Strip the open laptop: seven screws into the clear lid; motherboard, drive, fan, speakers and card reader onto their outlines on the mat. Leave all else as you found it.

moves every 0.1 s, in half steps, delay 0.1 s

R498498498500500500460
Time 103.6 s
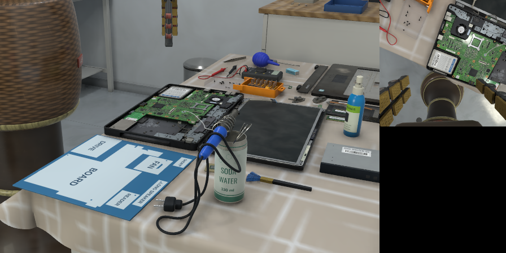C523 R488578580500600500502500400132e439416582

R498498500500500500460
R498496500500500500460
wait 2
R498498498
R498498498500500500460
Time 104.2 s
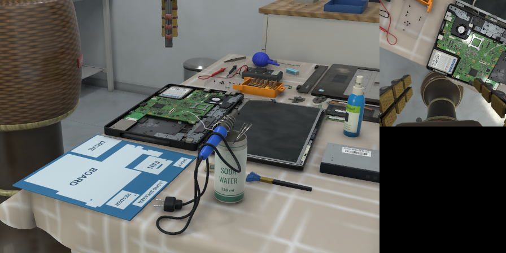C523 R488578580500600500502500400122e439416582

R498498498500500500460
R498498498500500500460
R498496500500500500460
R498496500500500500460
R498496500500500500460
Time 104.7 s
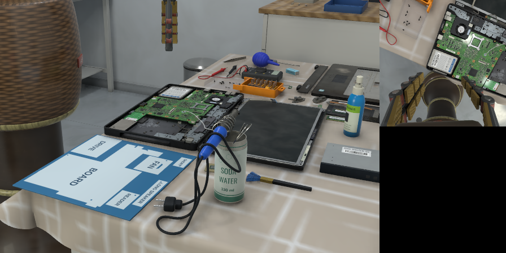C523 R488578580500600500502500400077e439417582

R498498498500500500460
R498498498500500498460
R498498498500500498460
hold
hold
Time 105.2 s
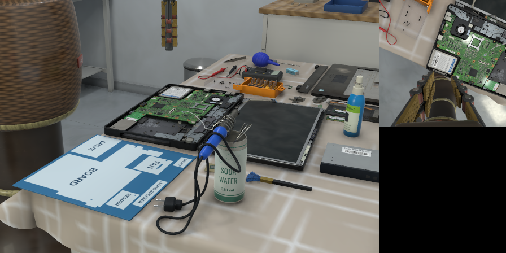C523 R488578580501600499502499400027e439416582

hold
hold
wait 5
R496494498
hold
hold
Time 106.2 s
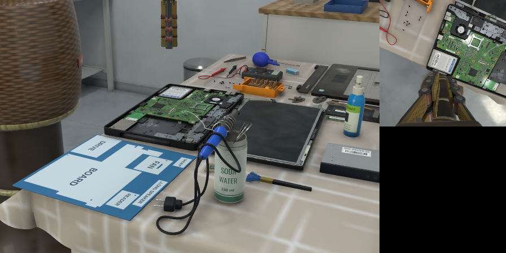C523 R488578580501600499502499400014e438416582

hold
R510508472502506500500
R519520445502512500500
R531532416500520502500
R537538402500524500500
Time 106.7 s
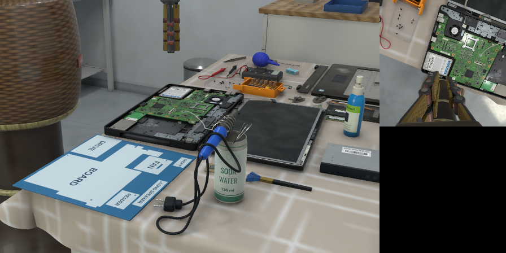C523 R490580573500600500496500400014e441418579

R540540394500526500500
R538540392500526500500
R540540394498526500500
R538542394498524498500
R538546398498524498500
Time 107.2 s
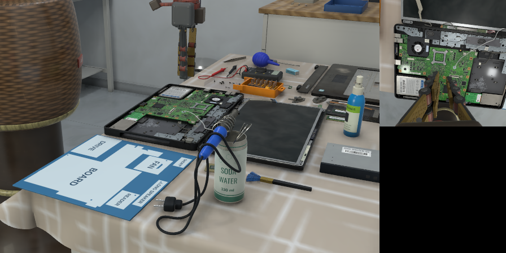C523 R501593543499600501472501404014e453432559

R535546408498522498500
R523548439498516500500
R510546472
R500530496
hold
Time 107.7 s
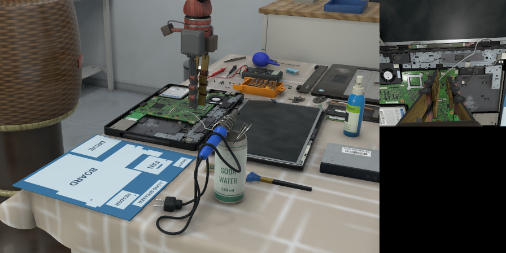C523 R506605530499600502462501408014e459444550

hold
hold
hold
hold
hold
R500496504
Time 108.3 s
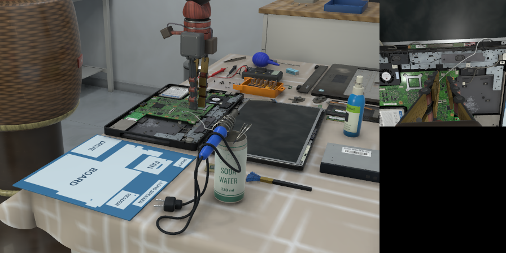C523 R506604530500600501462501408014e459444550

hold
hold
hold
R496514500
R496530498500502500500
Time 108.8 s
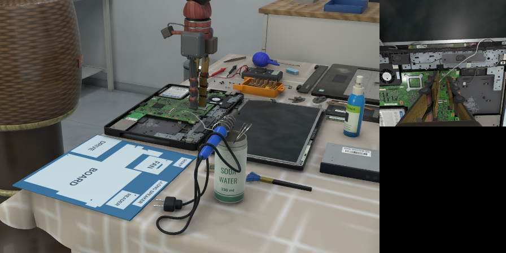C523 R507605530500600501462501408014e460445550

R494534500
R498522500
R498510502
hold
hold
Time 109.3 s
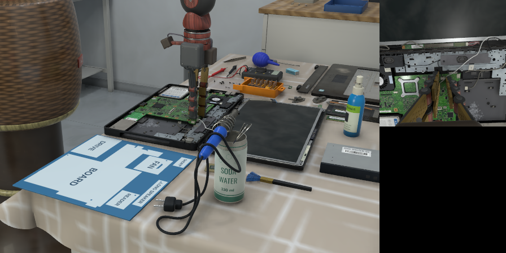C523 R506611529499600501461501408014e462449549

hold
R498500502500500500493
hold
hold
hold
hold
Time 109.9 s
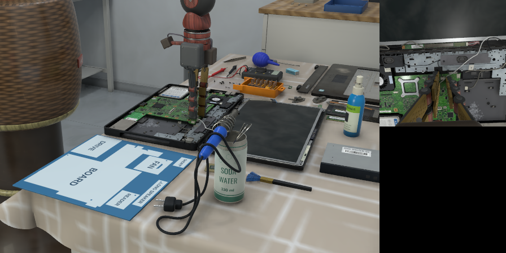C523 R506611529499600501461501408014e462449549

hold
hold
hold
R498500502498500500497
hold
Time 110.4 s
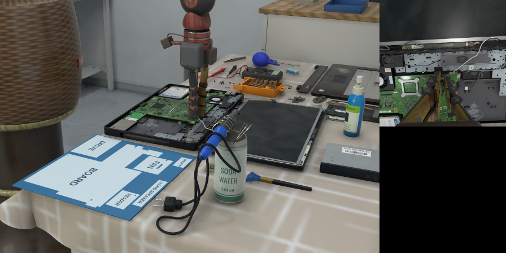C523 R506611529500600501461501408007e462449549

hold
hold
R498496502
R498492502
R498488502
